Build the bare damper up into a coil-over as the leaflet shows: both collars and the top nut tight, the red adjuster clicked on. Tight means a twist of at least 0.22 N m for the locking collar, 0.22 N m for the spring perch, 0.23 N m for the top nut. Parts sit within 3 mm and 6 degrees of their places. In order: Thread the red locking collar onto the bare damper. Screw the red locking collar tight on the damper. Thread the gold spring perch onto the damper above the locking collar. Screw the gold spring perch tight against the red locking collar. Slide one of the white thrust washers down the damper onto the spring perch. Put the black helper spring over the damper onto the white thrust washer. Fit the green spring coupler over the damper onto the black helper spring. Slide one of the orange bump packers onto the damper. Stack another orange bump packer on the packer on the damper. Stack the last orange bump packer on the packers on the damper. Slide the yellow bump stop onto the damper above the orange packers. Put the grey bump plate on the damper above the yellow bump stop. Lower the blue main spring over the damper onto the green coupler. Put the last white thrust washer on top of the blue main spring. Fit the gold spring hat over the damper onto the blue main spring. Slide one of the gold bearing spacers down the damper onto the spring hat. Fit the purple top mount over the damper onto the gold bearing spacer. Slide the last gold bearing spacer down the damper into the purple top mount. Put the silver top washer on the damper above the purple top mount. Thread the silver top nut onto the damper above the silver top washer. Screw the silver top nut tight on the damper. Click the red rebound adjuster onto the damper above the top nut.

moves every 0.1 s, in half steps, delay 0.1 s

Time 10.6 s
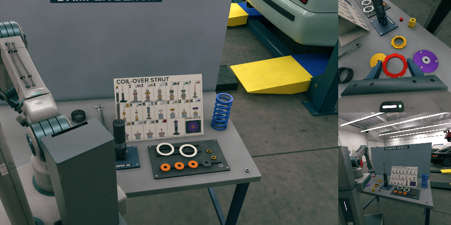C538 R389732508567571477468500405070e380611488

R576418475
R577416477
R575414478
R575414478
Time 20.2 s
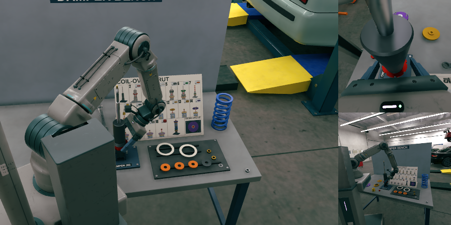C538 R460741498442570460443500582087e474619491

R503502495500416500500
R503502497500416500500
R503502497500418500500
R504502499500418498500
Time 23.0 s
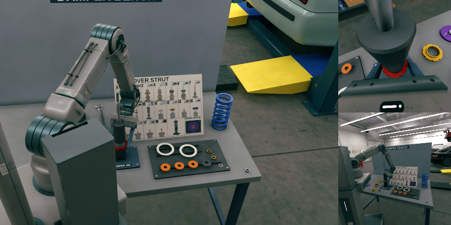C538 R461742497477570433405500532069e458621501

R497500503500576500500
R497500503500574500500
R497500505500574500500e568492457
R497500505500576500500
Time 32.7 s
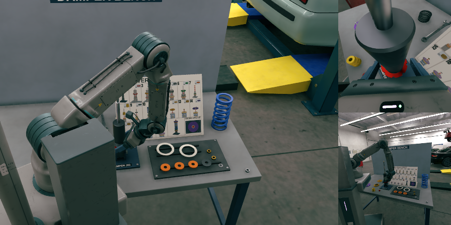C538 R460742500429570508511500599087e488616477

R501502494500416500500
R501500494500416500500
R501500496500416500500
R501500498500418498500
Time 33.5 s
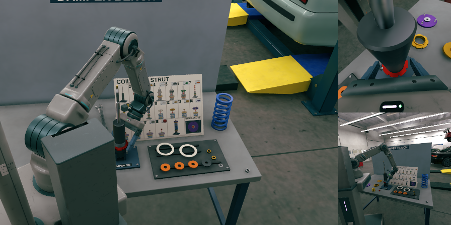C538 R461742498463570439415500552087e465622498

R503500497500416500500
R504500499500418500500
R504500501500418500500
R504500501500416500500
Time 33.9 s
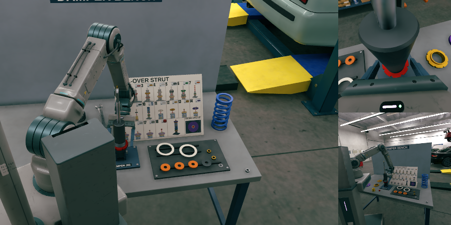C538 R462742497509570429401499487087e446620504

R504500501500420500500
R502500501501426498500
R500500502502438500500
R500500500500454500500
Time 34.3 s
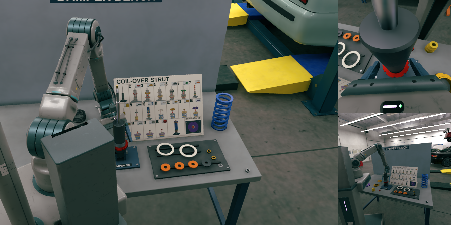C538 R463742498545570445423500436087e429616504

R500500502500470500475
R500500502500486500500
R500498500
hold
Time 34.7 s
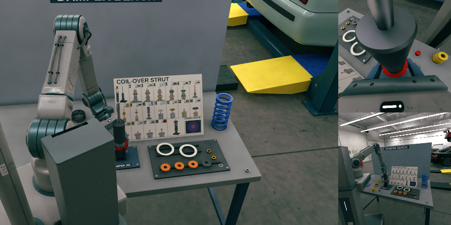C538 R463742498554570454436499423069e425615504

R500498502500506500500
R500498500500520500500
R500498500500538500490e548510503
R500498498500556500500
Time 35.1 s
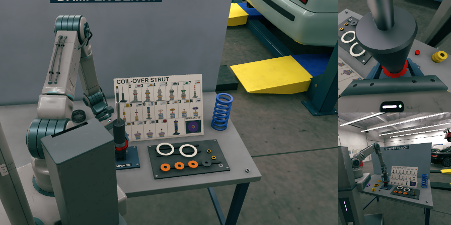C538 R463743498550570449429499429069e430616504

R498498499500568500500
R498498499500574498500
R498498500500576498500
R496498501500576500500
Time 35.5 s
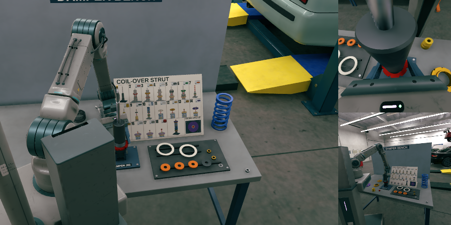C538 R462743497521570432404499470069e444620504

R496498501500574500500
R497498503500574500500
R497498503500576500500e577508477
R497498503500576500500
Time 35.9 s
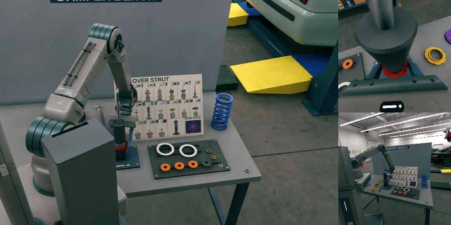C538 R461743497484570431403500523069e459622500

R497498505500576500500
R497498505500576500500
R497498505500576500500
R498498507500576500500
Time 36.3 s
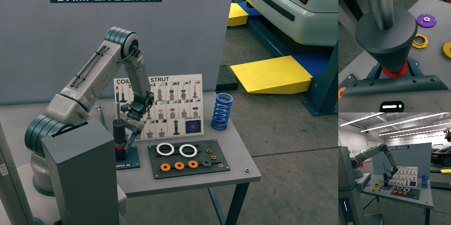C538 R460743498450570449428500570069e472621493

R498498507500576500500
R499498506500576500500
R499498506500576500500
R499498506500576500500
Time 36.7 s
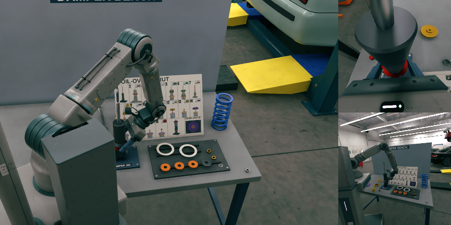C538 R460743498433570477468500595069e480618486

R502498508500574500500
R502498508500574500500e554484427
R502498508500574500500
R504498507500572502500
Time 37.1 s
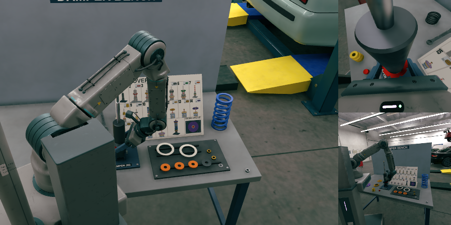C538 R460743500432571519527500596069e494614469

R503498505500562502500
R503498505500548500500
R503498503500532502500
hold
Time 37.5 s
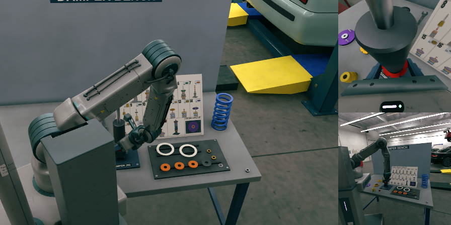C538 R460743500444571543561500579069e501615457

hold
hold
R500500500500500500500
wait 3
R500500500500500500518
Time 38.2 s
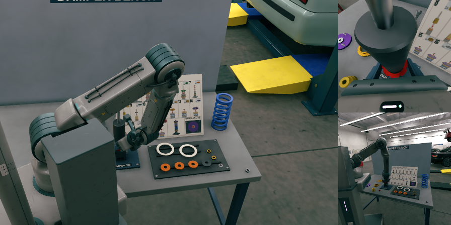C538 R460743500446571546566501575069e503615454

hold
hold
hold
R500500500500496500500
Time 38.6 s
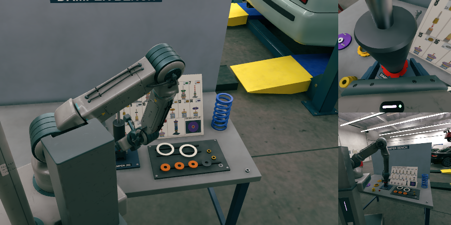C538 R460743500446571546566501575087e503615454

R500498500500484500500
R499498502500466500500
R498498500500448500500
R498500499500434500500
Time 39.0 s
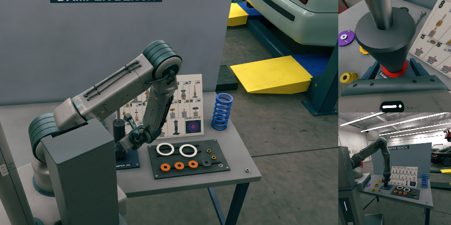C538 R460742501439571537552500585087e497614463

R499500494500424500500
R499502494498418500500
R499502494498416500500
R499502496500416500500
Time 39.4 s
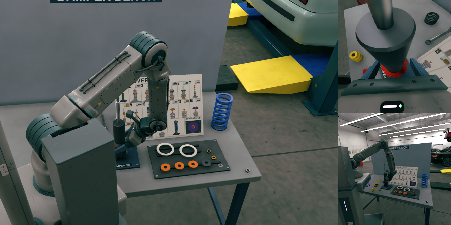C538 R460742499429570505507500600087e489616476

R499500496500416500500
R501500494500416500500
R501500496500418500500
R503500495500418500500
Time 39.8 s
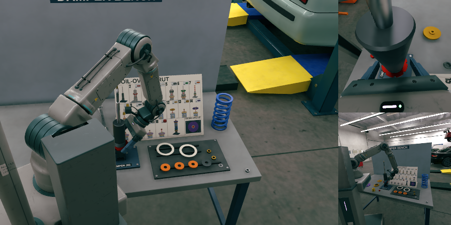C538 R460743498442570459443500582087e474621492

R503500497500416500500
R501500498500416500500
R501502498500418498500
R503500497500418498500
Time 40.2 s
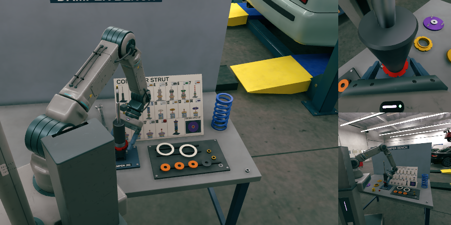C538 R461743498475570433406500535087e458622501

R504500499500416500500e427490520
R504500501500416500500
R504500501500418500500
R504500501500420500500
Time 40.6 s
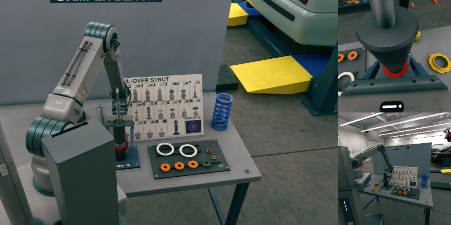C538 R462743497512570430401500483087e447620504

R502500501500426500500
R502498501500434500500
R500500502500450500500
R500500500500466500476
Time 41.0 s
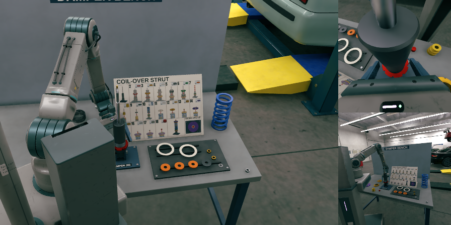C538 R463743498548570448427499431087e428616504

R500500500502482500500
hold
hold
R502498500500506500500
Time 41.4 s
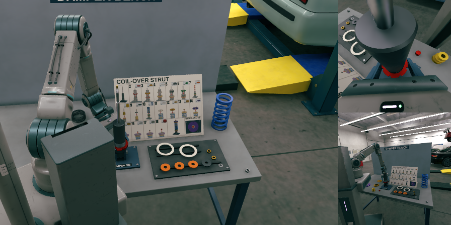C538 R463743498554571454436499423069e425615504

R502498500500520498500
R500498500500536498490
R500498498500552500500e560510502
R500498498500564500500
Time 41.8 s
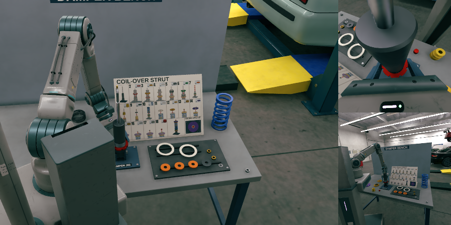C538 R463743498545570445423499436069e433617504

R498498499500572498500
R498498499500574498500
R498498500500574500500
R498498500500574500500
